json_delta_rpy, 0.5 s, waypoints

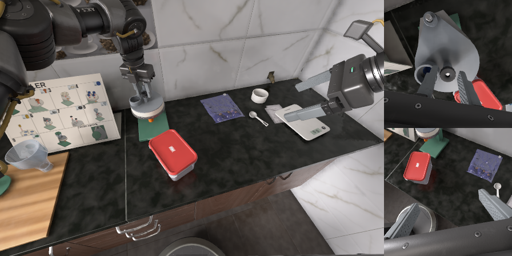R 428 -261 368, 41 49 -77, 83 -55 9, 110. L 667 185 220, 4 -2 -100, -28 -96 1, 37. Base. Camera 129 -2 610, 66 -1 -75, -1 -100 0

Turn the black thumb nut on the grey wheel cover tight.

{"right": {"position": {"x": -0.2, "y": 0.8, "z": 0.3}}, "left": {"position": {"x": 1.5, "y": 1.0, "z": 1.4}, "rotation": {"roll": 1.1, "pitch": 2.5, "yaw": 33.6}}}
